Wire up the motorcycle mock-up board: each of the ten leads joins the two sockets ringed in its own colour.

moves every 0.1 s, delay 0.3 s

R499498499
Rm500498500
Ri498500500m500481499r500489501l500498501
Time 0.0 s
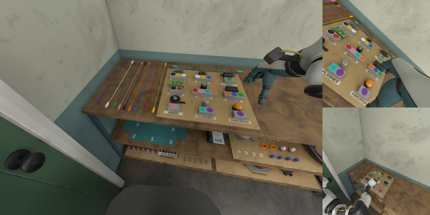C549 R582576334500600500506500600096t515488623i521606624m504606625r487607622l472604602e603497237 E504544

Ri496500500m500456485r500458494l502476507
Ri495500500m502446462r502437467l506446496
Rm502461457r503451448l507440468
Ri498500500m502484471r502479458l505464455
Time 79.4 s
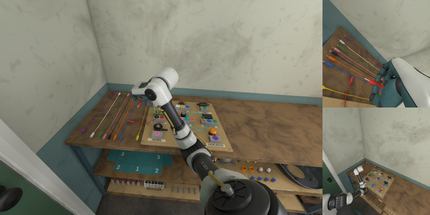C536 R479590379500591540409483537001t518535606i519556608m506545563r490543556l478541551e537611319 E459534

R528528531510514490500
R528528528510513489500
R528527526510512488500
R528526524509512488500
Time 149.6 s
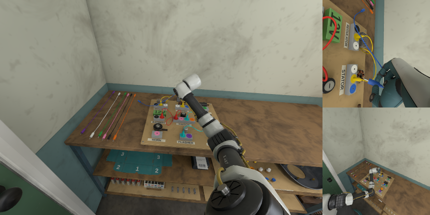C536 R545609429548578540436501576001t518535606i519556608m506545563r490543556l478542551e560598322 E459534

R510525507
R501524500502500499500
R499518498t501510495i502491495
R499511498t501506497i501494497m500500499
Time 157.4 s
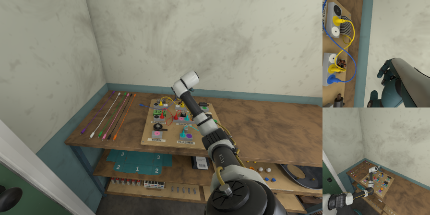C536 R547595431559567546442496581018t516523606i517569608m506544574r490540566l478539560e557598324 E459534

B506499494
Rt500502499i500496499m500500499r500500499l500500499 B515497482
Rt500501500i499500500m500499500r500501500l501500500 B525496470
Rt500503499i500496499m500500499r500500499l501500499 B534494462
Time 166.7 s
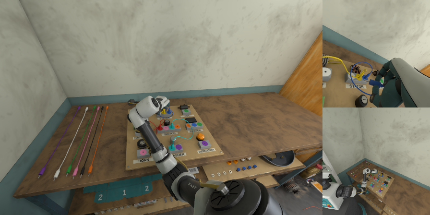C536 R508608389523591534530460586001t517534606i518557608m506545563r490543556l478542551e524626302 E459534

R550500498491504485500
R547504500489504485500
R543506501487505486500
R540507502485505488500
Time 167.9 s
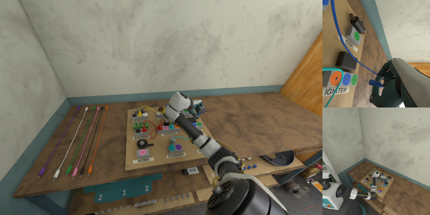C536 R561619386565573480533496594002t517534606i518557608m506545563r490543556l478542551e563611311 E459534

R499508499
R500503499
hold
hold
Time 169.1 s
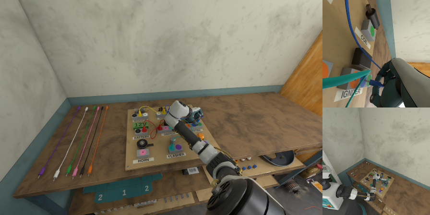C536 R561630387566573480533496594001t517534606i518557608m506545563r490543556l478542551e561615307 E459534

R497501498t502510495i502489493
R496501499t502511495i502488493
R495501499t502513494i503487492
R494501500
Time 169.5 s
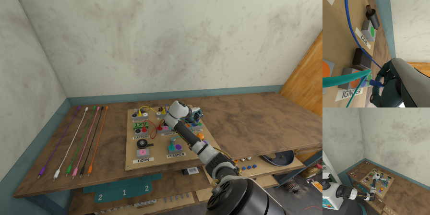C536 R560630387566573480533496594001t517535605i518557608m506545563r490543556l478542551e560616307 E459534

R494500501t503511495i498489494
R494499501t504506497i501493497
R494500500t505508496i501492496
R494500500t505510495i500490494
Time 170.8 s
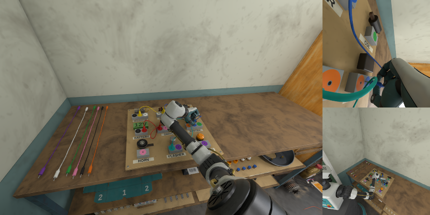C536 R556630388565573480533496594000t515535606i519556607m506545563r490543556l478542551e554618308 E459534

R504493498t502506498i501495498
Rt502506497
Ri501494497
Rt501506497
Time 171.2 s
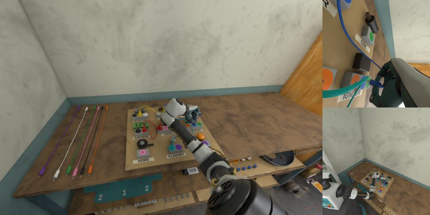C536 R558627387566573480533496594001t518534606i518556608m506545563r490543556l478542551e557616309 E459534

R500498498
R508499497
R518501495
R516503495
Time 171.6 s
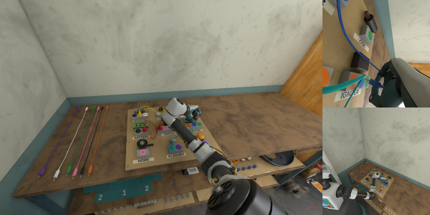C536 R558627387566573480533496594002t518534606i518557608m506545563r490543556l478542551e557616309 E459534

R508506496500500501500
R500507498
R498505499
R498503500
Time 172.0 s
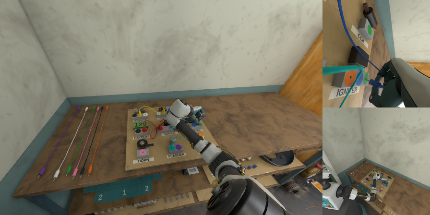C536 R563628386566573480533496594002t518534606i518557608m506545563r490543556l478542551e565613307 E459534

R498503499500500500500t501507497i501493496
R497502499t502509496i502491495
R496502499t502510495i502490494
R495502499t502511494i502489493
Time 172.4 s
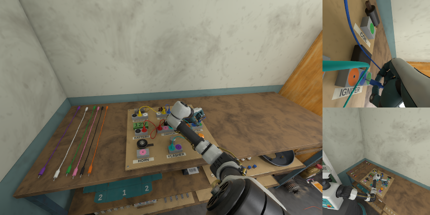C536 R563630386565573480533496594002t517534606i518557608m506545563r490543556l478542551e564614307 E459534

R495502499t503513494i503487493
R495502498i503487492
R495503498
R495503498t502512494
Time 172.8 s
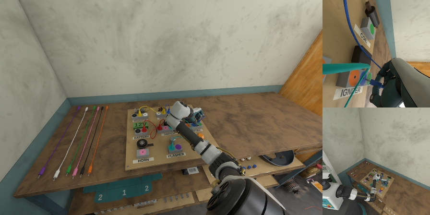C536 R562630386565573481533496594001t517535605i518557608m506545563r490543556l478542551e563615307 E459534

R496500498i503488493
R496499498t501509496i502490495
R496499498t501510495i502489494
R496499499t502512494i503487493
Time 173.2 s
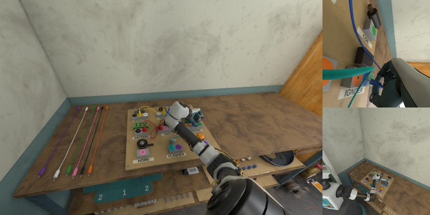C536 R561631386565573480533496594001t518535606i518557608m506545563r490543556l478542551e561616306 E459534

R495500501i503487492
R494500502
R493501502
R493501502
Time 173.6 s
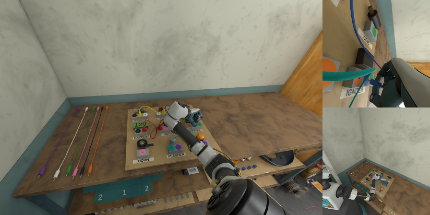C536 R559631386565573480533496594001t518535606i518557608m506545563r490543556l478542551e559617307 E459534

R493501502t502513493i503485491
R495501501
hold
hold
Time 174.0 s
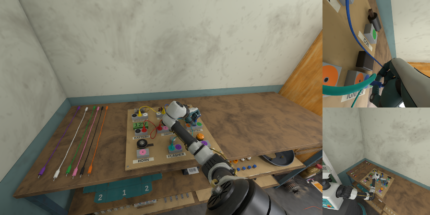C536 R557631387565573480533496594001t517535606i518557608m506545563r490543556l478542551e555618308 E459534

R499495499
R499490499
R497488500
R494489500t501512494i502487492
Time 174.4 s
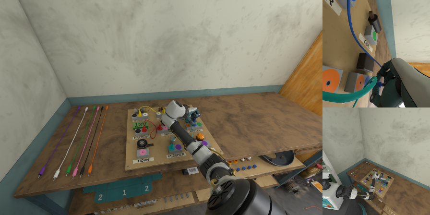C536 R557631388565573480533496594001t517535606i519557609m506545563r490543556l478542551e555618308 E459534

Rt501508497i501490495
R498496499t501506498i501492496
R500498499t501506497
Rt501507497
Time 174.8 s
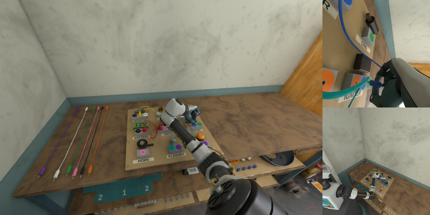C536 R556627388565573480533496594001t517535606i519557609m506545563r490543556l478542551e554617309 E459534

hold
R498499499
R496500498t501506497i501493496
R497503498
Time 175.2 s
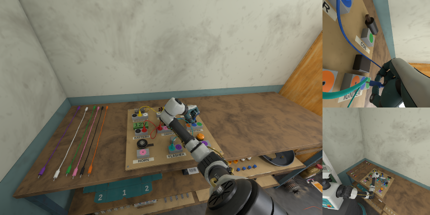C536 R555627388565573480533496594001t517534606i519556609m506545563r490543556l478542551e554617309 E459534

R499506499
R501505498
R502502497
R503499497t501506498
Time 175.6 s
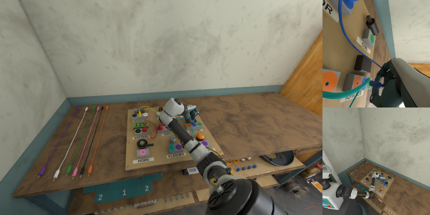C536 R555628388565573480533496594002t517534606i519556609m506545563r490543556l478542551e552618308 E459534

R504500498
R504500498
R504500497
R504501497t501507497i501492496
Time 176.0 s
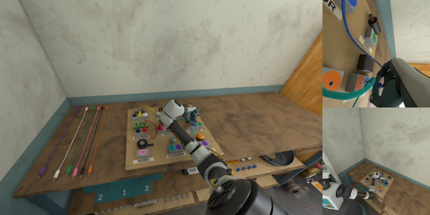C536 R555630387565573480533496594002t517534606i519556608m506545563r490543556l478542551e554618308 E459534

R504500498t501508496
R502496498t502510496i502490495
R501490498t501508497i501492496
R503487499t501506498i501494497
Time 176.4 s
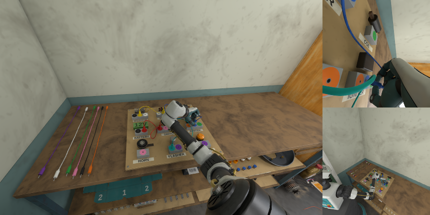C536 R557630387565573480533496594001t517534606i518556608m506545563r490543556l478542551e557617307 E459534

R506486500
R505490500t501506497
R502495499
R500497499
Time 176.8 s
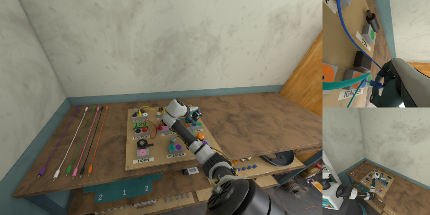C536 R559626387565573480533496594002t517534607i518556609m506545563r490543556l478542551e559615308 E459534

hold
R500498499
R500502498t501507496i501493496
R500507497
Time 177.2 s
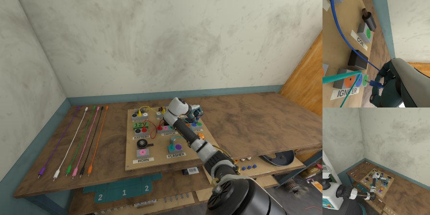C536 R559626387565573480533496594002t517534606i518556609m506545563r490543556l478542551e560615309 E459534

R499508497
R499505498t501507497
R500501500
R502500501
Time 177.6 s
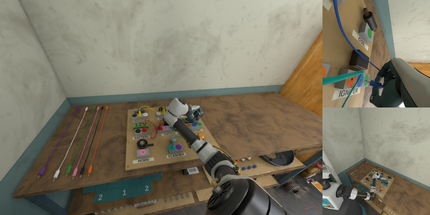C536 R560628386565573480533496594001t517534606i518556609m506545563r490543556l478542551e560616308 E459534

R501499503
R497498504
R492497501
R489498497
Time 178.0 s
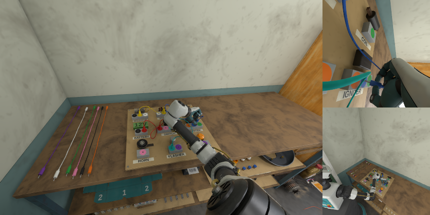C536 R560629387565573480533496594001t517534606i518556609m506545563r490543556l478542551e559616308 E459534

R493498492
R498498488
R505498488
R510498491
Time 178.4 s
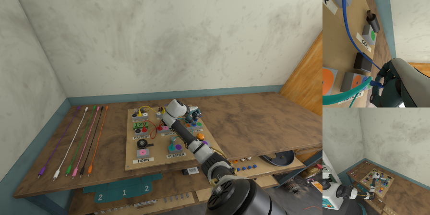C536 R557629387565573480533496594001t517534606i518556609m506545563r490543556l478542551e556617308 E459534

R513498497
R512498504
R507498509
R501498512
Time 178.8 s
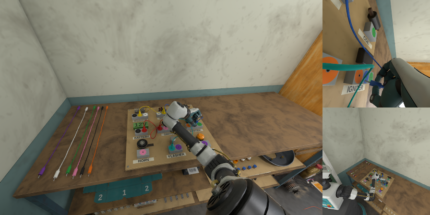C536 R559629384565573480533496594001t517534606i518556609m506545563r490543556l478542551e563615306 E459534

R493498511
R488498507
R487499500
R488498493
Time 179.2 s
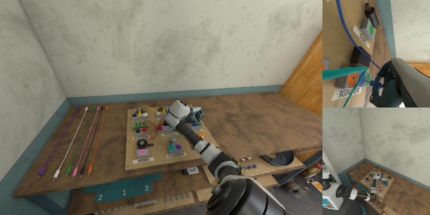C536 R561629388565573480533496594001t517534606i518556609m506545563r490543556l478542551e560615308 E459534

R493496492
R498494495
R507495497
R515499497
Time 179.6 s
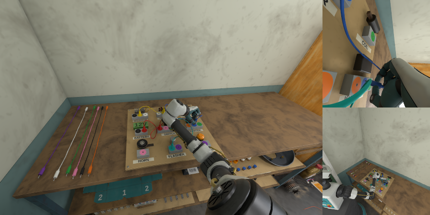C536 R557629388565573480533496594001t517534606i518556609m506545563r490543556l478542551e555617308 E459534

R514503497
R506504498
R499503498
hold
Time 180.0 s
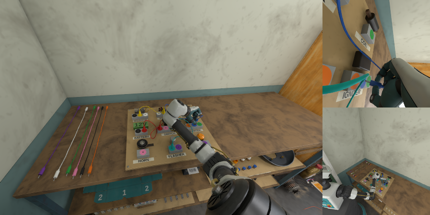C536 R561629387565573480533496594001t517534606i518556609m506545563r490543556l478542551e561615307 E459534

R497500499t502508496i502492496
R497500499t502510495i502490495
R496500498t502511495i502489494
R496500498t502512494i502488493
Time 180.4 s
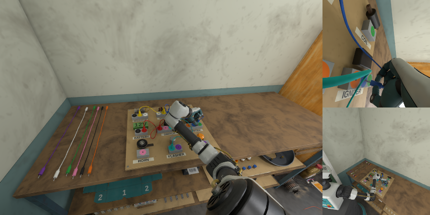C536 R561630387565573480533496594001t517534606i518556609m506545563r490543556l478542551e561615307 E459534

R496500498t503514493i503487492
R496500498t503515492i503486491
R495500498
R496499499i503486492
